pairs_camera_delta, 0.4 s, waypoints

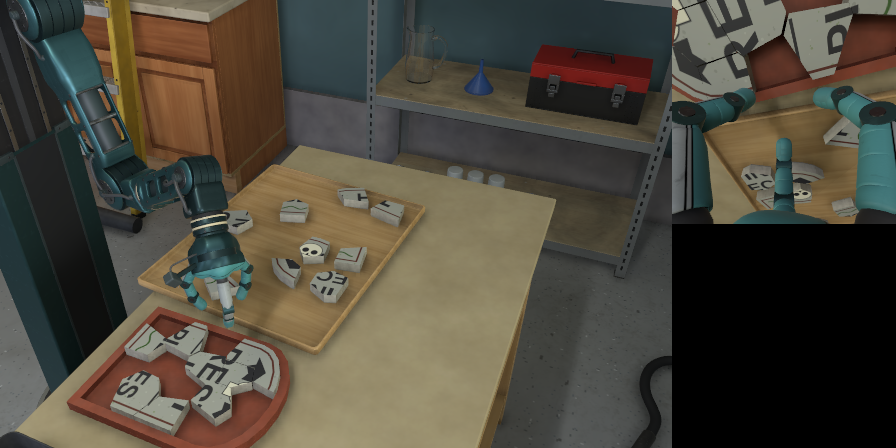R -201 145 1181, 2 81 58, -34 -54 77, 64, tips 0 -40 153, 35 20 153, -35 20 153. Base. Camera 899, -2 -81 -59

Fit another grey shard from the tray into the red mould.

position x=-32 y=-61 z=+117 rotation rx=+0.3 ry=-9.5 rz=-6.4 grip=-1 thumb thumb_x=+0 thumb_y=+0 thumb_z=+0 index index_x=-1 index_y=+0 index_z=+0 middle middle_x=+0 middle_y=+0 middle_z=+0 | base forward=+0 left=+0 turn_left=+0.0
